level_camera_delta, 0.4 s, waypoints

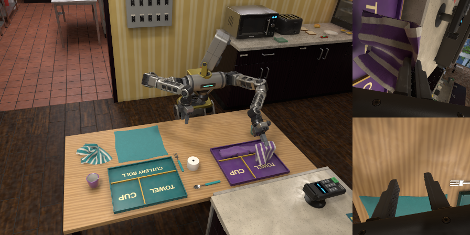R 96 1021 1395, 0 100 0, 46 0 -89, 40. L 565 1039 1204, 25 50 -83, 15 -87 -47, 3. Base. Camera 1178, 2 58 81, 100 -4 0

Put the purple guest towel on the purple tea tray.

R500500500 L520516441481500495501 B500500500
